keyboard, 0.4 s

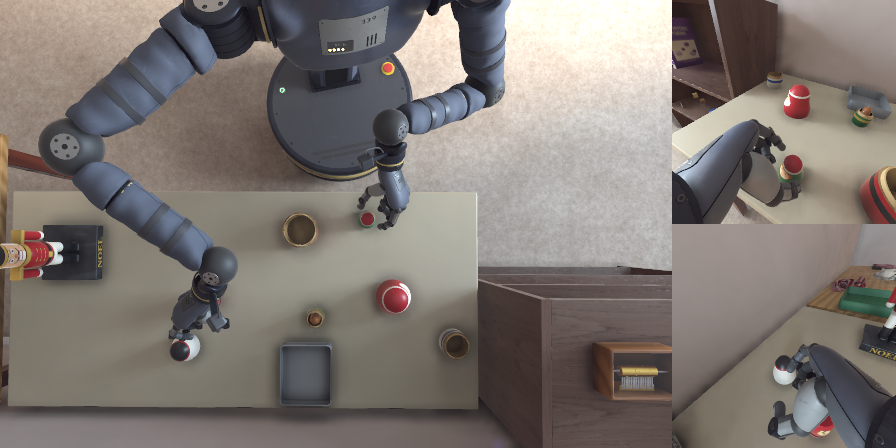R -287 978 -208, 17 78 -60, -96 0 -28, 29, tips 16 17 107, 16 77 108, 6 43 74, -10 41 66, -21 39 60. L 77 1045 54, -47 75 -46, -69 0 72, 32, tips 15 -15 124, 15 -79 125, 6 -43 74, -10 -40 66, -21 -39 60. Base. Camera 1088, -1 100 3, 100 1 0

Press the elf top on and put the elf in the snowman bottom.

L> a4 f8 s4
